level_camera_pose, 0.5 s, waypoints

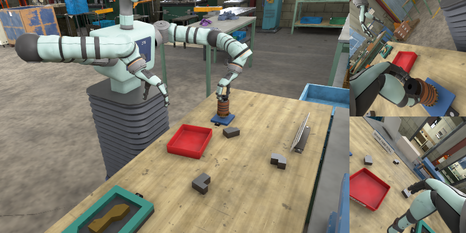R -90 367 789, 0 100 0, 83 0 -56, 81, tips 13 -10 103, 18 89 104, 3 90 105. L 190 478 1018, 0 100 1, 74 -1 67, 34, tips 12 -15 105, 18 -62 105, 3 -61 105. Base. Camera 594, -3 48 87, 100 6 0
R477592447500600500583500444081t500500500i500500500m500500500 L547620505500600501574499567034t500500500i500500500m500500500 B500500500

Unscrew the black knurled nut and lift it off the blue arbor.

R477592448 L547619505500600501479499598017t501488498i499511498m500505499
